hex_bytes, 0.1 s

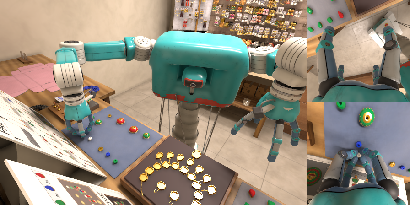R -237 417 462, 0 100 -1, 43 -1 -90, 10, tips 0 -11 124, 12 0 124, 0 12 124, -12 0 124. L 302 310 343, 0 100 0, -97 0 25, 126, tips 0 73 123, 73 0 123, 0 -73 123, -73 0 123. Base. Camera 431, 2 53 85, 100 -3 0

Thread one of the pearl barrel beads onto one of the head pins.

800800800800800800FFF80081E7F07CF8007E58007CA7E48368007E5800800800800800800000800800800800800800800800800800800800800800800
